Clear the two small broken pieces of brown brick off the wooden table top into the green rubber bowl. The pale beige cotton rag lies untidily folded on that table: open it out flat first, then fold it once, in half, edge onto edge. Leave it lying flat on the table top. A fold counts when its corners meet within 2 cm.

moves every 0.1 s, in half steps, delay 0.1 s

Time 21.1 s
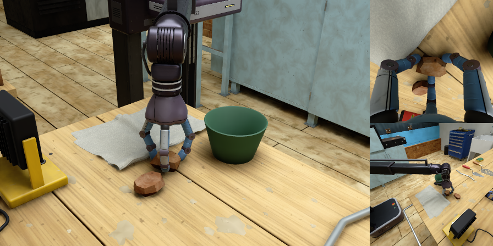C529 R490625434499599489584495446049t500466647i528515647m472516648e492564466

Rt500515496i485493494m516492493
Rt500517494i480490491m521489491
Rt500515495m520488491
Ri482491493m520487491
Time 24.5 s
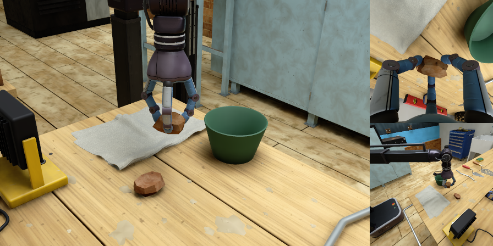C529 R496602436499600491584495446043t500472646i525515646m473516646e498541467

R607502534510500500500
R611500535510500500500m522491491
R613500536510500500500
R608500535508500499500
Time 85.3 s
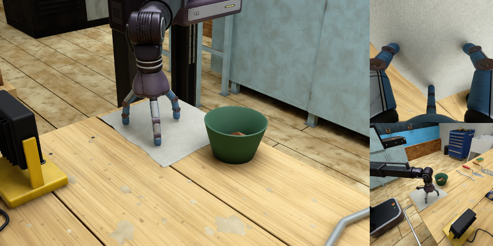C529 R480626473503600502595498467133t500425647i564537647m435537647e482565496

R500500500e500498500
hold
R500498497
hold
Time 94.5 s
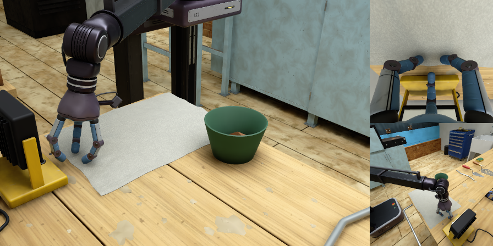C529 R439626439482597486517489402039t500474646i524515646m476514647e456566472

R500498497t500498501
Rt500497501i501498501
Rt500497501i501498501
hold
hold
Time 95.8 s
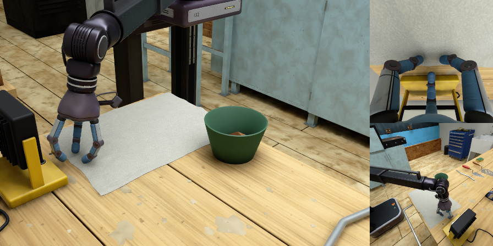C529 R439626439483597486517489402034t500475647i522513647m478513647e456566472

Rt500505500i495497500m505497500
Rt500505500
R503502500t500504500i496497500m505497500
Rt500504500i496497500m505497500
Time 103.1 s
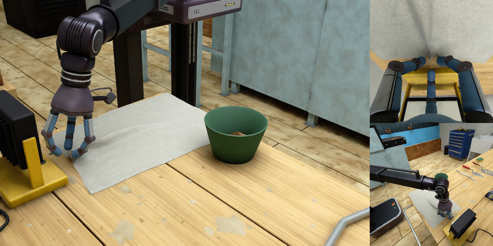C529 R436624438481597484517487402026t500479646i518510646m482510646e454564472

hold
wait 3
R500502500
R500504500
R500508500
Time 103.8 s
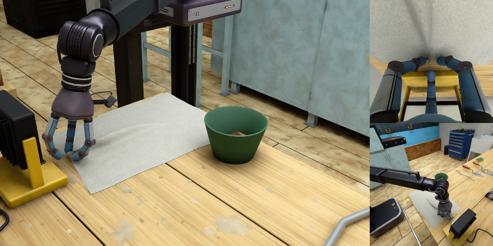C529 R436625438481597484517487402026t500479646i518510646m482510646e454565472

R500508500
R500510500
R500510500
R500500500e500500500
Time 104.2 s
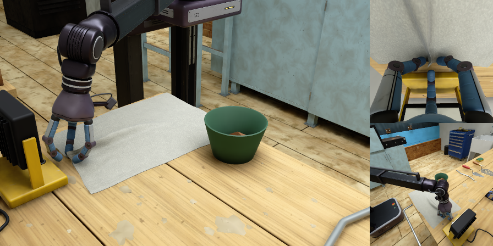C529 R436626438481597484517487402025t500480646i517511646m482510646e454567472

Ri501500501
Rt500498502i502499501
Rt500498502
Ri502500501
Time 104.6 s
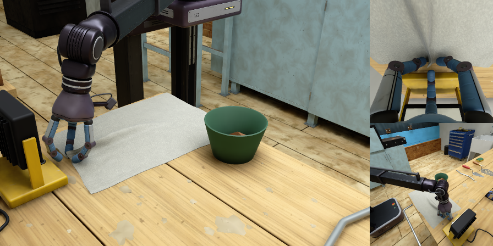C529 R436626438481597484517488402025t500480646i517510646m482510646e454566472

hold
Rt500497501
Ri502501500
R501502498
R501504498
Ri502501501
Rt500496501
R500502497t500496502i502500501
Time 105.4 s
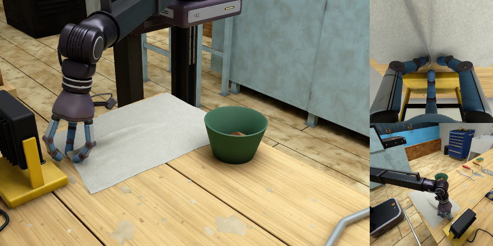C529 R436626438481597484517488402025t500480646i518511646m482510646e454567472

Rt500495502
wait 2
R501502498t500500501i499499501m502499500
Rt500503501i497498501m504498501
R503502500501500498500t500503501
Rt500504500i497497500m504498500
R503502500t500504500i497497500m505497499
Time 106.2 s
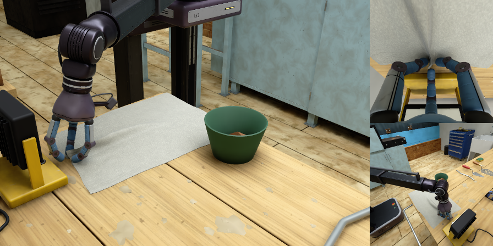C529 R436626438481597485517488402016t500485646i514509646m485508647e454567472

Rt500503501i497497501m505497500
R502502501t500503501i497497501m504498500
R502502501501500498500t500503501i497497500m504498500
Rt500504501i496497500m505497500
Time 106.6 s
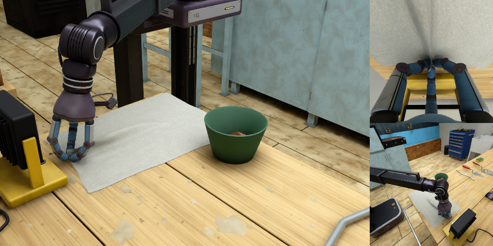C529 R437626439481597485517488402005t500490646i509506646m490506647e454567472

R502502501t500504501i497497500m505497500
Rt500501500i496496500m505497499
Rt500499499i500498499m507496498
Rm508495498
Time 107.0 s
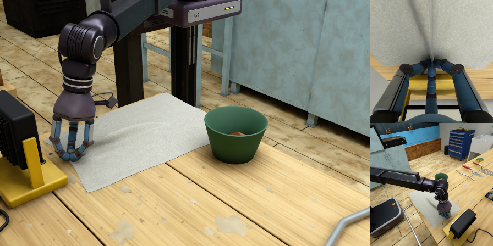C529 R437626439482597485517488402002t500492647i507507647m492505648e454567472

hold
Rt500508496i490491494m513492491
Rt500516492i479486486m522486482
Rt500523486i472482477m529482472
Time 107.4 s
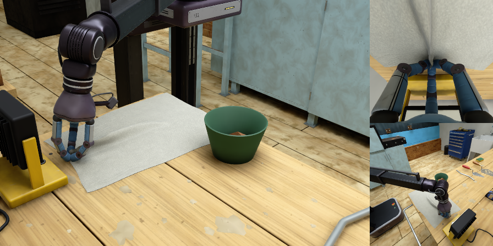C529 R437626439482597485517489402000t500492645i506506646m496503647e454567472

Rm527483474
Rt500519488i477485481m524485478
Rt500517490i479486483m522486481
Rt500511494i486490490m516491488
R503498500495500506500i485490490
R503492502489500512500t500510495i486490491m515491489
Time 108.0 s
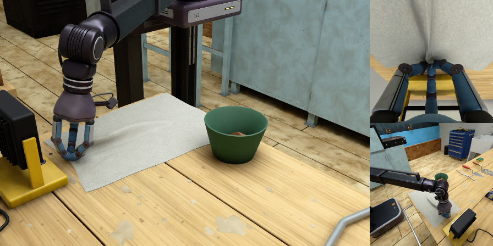C529 R437626439482597485517488402000t500493646i506505646m496503647e454567473

R510486507483500520500t500513493i484489488m518489486
R512478511479500524500t500510495i488491492m514492490
R518472516477500528500
R521466518476500529500
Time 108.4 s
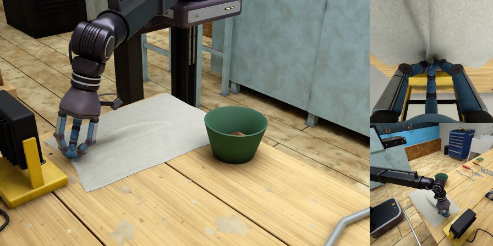C529 R438624440471593476519481404000t500493646i506505646m495503647e463567480

R526462522476500529500
R527460525477500528500
R526464522481500523500
R523470519486500519500
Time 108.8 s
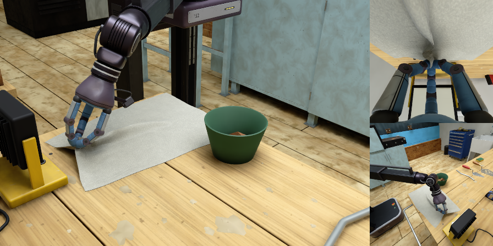C529 R442618443457583464523472407000t500492646i506505646m495503647e474567491

R513480512492500511500
hold
hold
hold
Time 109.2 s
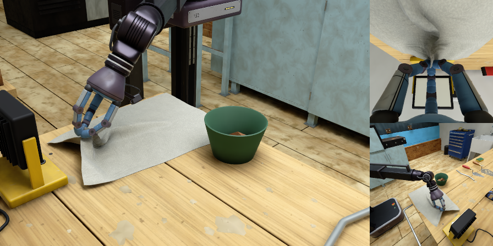C529 R444614445451578460525468408000t500492646i506505646m495503647e477566494

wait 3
R511488508494500508500
R523476519489500514500
R541460535481500523500
R553448547477500528500
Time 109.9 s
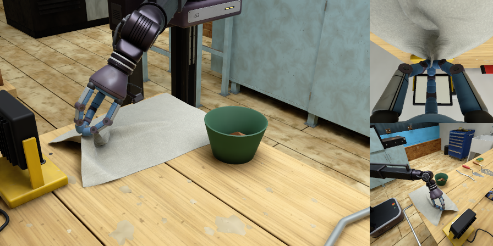C529 R446612447448574457526466410000t500492646i506505646m495503647e483567499

R563444557476500529500
R572444561478500526500
R576454566482500521500
R579464568486500515500
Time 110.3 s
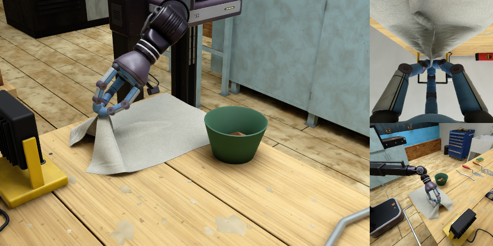C529 R456603456437558448532459415000t500492646i506505646m495503647e498567514

R580478570
R579492571
R579510571504500495500
R576526569510500490500
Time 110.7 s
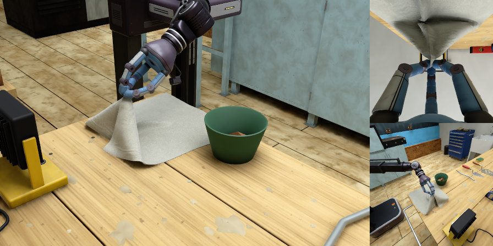C529 R469599467435553446534457416000t500492646i506505646m495503647e511567527

R574538565516500482500
R572548561519500477500
R567556557523500472500
R559560551527500467500
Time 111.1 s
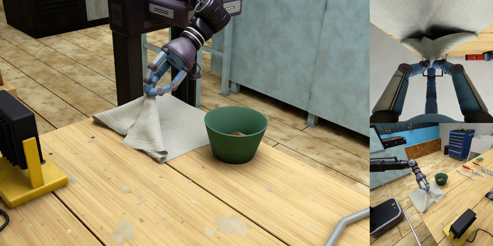C529 R482606479440563451530461413000t500492646i506505646m495503647e518567534

R551562545528500466500t500512493i485490489m517490487
R544560538529500464500t500514492i482488487m520489485
R535556531529500464500t500517490i479486484m522487482
R528548523528500466500t500514492i482488487m519489485
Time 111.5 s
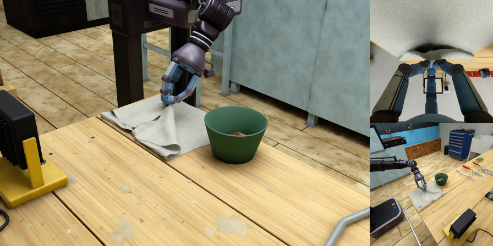C529 R492617487456582464523471407000t500493646i506505646m496502647e517567534

R518536516524500471500t500513493i484489489m518490487
R512526511518500479500t500510495i488491492m514492490
R505514506512500487500
R503508502
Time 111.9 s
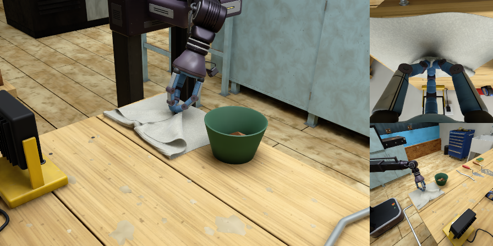C529 R494623490468591474520479404000t500492646i506505646m495503647e513567531

hold
hold
R512500501
R522500501
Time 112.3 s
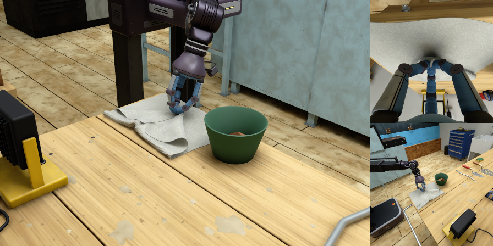C529 R495623490469592475519481404000t500492646i506505646m495503647e513566530

R530500503
R530500503
R520500503
R512500501
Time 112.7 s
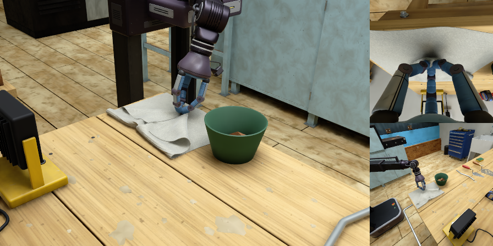C529 R500623490469592475519481404000t500492646i506505646m495503647e517566531

hold
hold
hold
R506504502502500497500
R509506502504500495500
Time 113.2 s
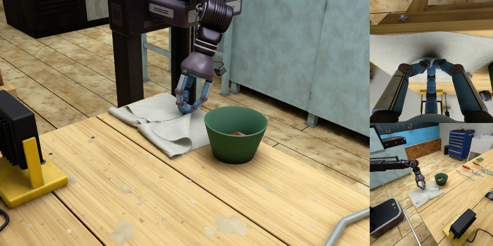C529 R500623490469592475519481404000t500492646i506505646m495503647e517566531

R509506502504500495500
hold
hold
hold
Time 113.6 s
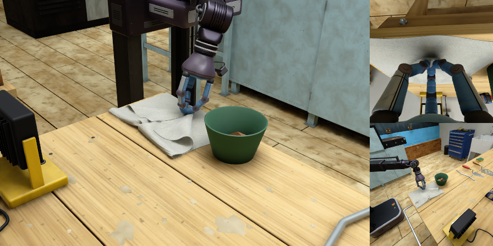C529 R501624491472593477519482403000t500492646i506505646m495503647e517567530

Rt500510495
Rt500505497i493494495m508496494
Rt500495499i503500499m496502498
Rt500489500i510504500m489507499
Rt500488501i511505501m489507500
Rt500492501
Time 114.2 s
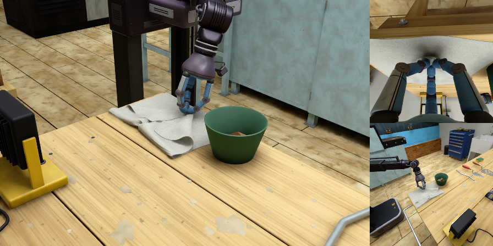C529 R501624491472593477519482403011t500485646i512507645m489506645e517567530

Ri504502501
hold
hold
Rt500501500m499500500
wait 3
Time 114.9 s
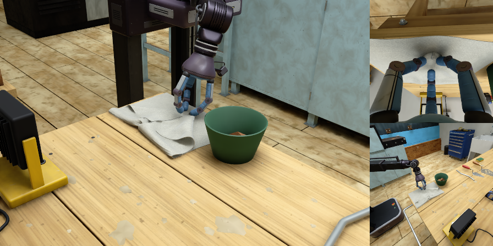C529 R501624491472593477519482403024t500480646i517510647m483510646e517567530

hold
R500494500
R500482500e500482500
R500466500e500466500
R500456500e500456500
R500456500e500456500
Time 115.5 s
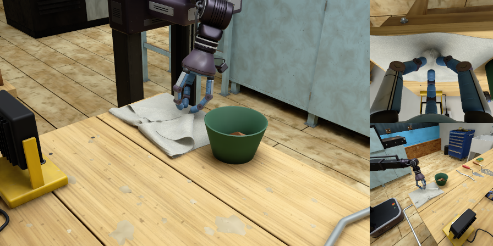C529 R501620491472593477519482403024t500480646i517510647m483510646e517562530

R500470500e500470500
hold
hold
hold
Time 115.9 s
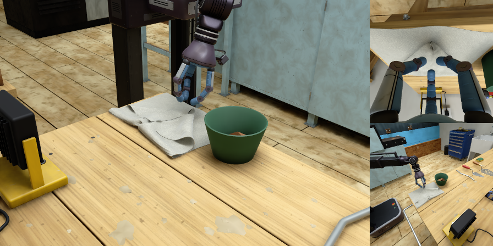C529 R501616491472593477519482403024t500480646i517510647m483510646e517559530

R497502498503496500500t500498500i502501500m499501500
R494504495506490499500t500492500i506504500m494504500
R489506492510484497500t500487500i511506500m489506500
R486506489511480496500t500484500i514508500m486508500
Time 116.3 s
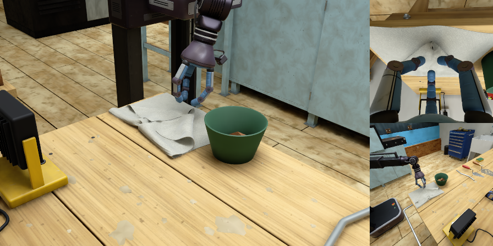C529 R500616490474594479524485404042t500470647i525514647m475514646e516559529

R482508487512478497500t500483500i516509500m484509500
R482506487512476497500t500483500i516509500m484509500
R482506487512476497500t500483500i516509500m484509500
R482506487514476495500t500483500i516509500m484509500
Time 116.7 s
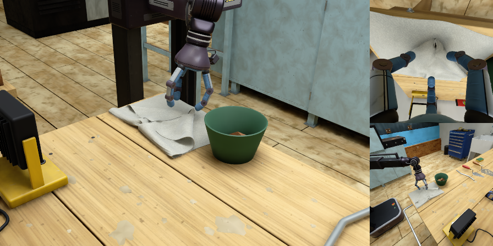C529 R498618488478596482536490407081t500451647i542524647m458524647e511559524

R482506487512476494500t500483500i516510500m484509500
R482506487512476494500t500486500i515509500m485509500
R482506487511476496500t500490500
R484504485511476496500
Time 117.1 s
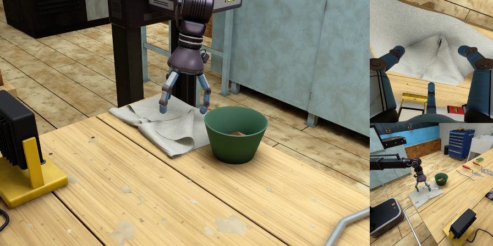C529 R495619486484598486550496413123t500431647i561535647m440535647e506559520

R482504487511476496500
R482504487512476494500
R482504487510476493500
R484504485509476494500
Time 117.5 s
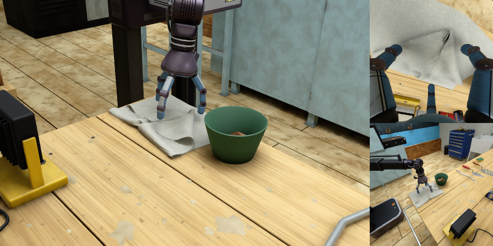C529 R492619484488599490560499420125t500430647i561535647m439535647e501559515

R482504487509476494500
R482502487509476494500
R482502487509476492500
R484502488509476492500
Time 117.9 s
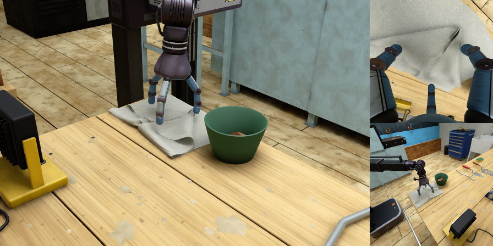C529 R490620482493600494571501429125t500430647i561535647m439535647e496559510

R484502488509476492500
R482500487508476493500
R482500487508474493500
R482500487506474492500
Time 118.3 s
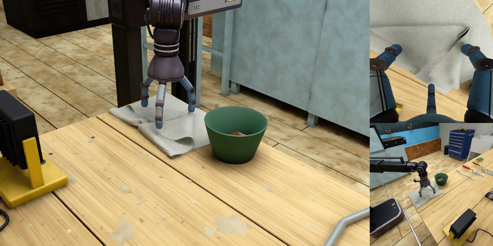C529 R487620480498600498580500440125t500430647i561535647m439535647e490559506

R482500487507474490500
R482500487507476490500
R482498487507476490500
R482498487506476492500
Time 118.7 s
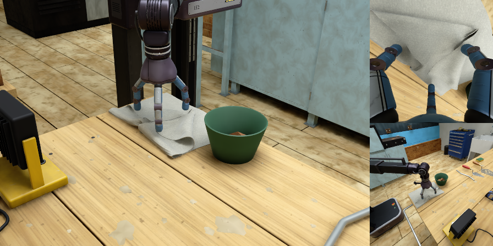C529 R484620477504600503589498454125t500430647i561535647m439535647e485559501

R486498489505480494500
R490500490504484495500
hold
hold
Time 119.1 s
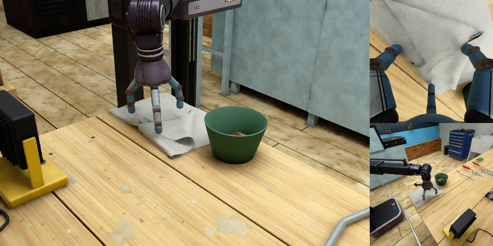C529 R482620476506600505592496462125t500430647i561535647m439535647e482559498

hold
hold
Rt500499500
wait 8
R497500498
R495500496
hold
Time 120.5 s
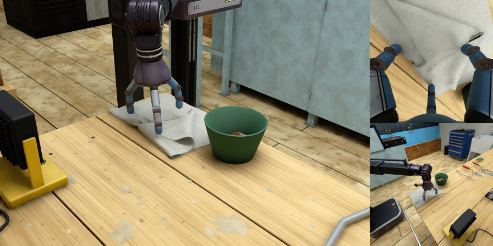C529 R482620476506600505592496462126t500429647i561535647m439535647e481559497

hold
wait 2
R500508500e497508500
R500520500e497520500
R500530500e497530500
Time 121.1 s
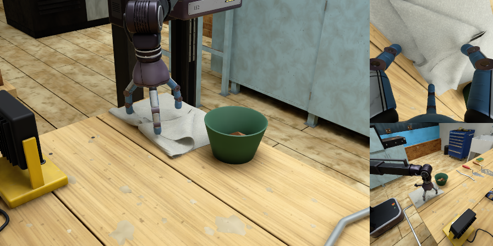C529 R481621476506600505592496462126t500429647i561535647m439535647e481560497

R500526500e497528500
hold
hold
hold
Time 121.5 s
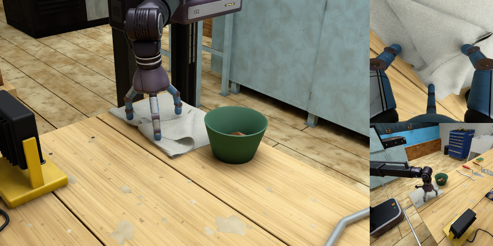C529 R481624476507600505592496462126t500429647i561535647m439535647e481563497

R500500500
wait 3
R500502500
R500504500
R500508500
R500510500
R500510500
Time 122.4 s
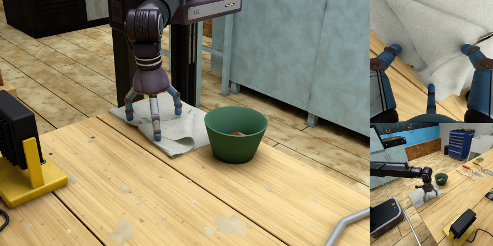C529 R481625476506600505592496462126t500429647i561535647m439535647e481564497

R500510500
R500500500e500500500
hold
hold
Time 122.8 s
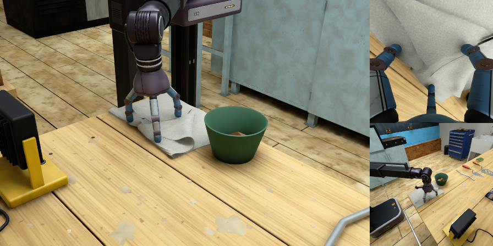C529 R481626476506600504592496462126t500429647i561535647m438536646e481565498

hold
hold
hold
hold
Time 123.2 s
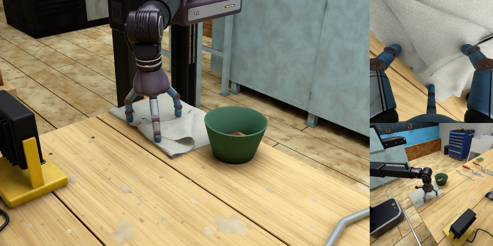C529 R481626476506600505592496462126t500429647i561535647m438536647e481564497

R500502500
hold
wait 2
Rt500496500i505503499m496502500
Rt500495500
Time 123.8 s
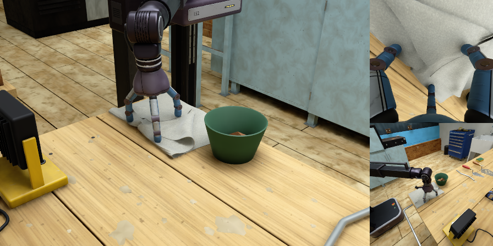C529 R481626476506600505592496462127t500429647i562536647m438536646e481565498

hold
hold
hold
hold
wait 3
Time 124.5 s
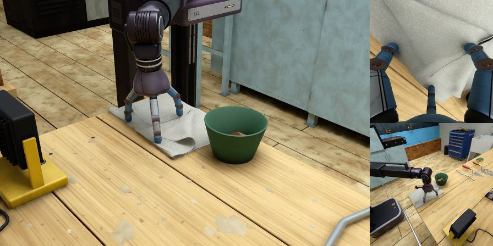C529 R481626476506600505592496462136t500424647i566538646m435538646e481565498

hold
R510502507501498498500
R521502518
R536500532501494498500
R547500540501494498500
R553500547501492498500
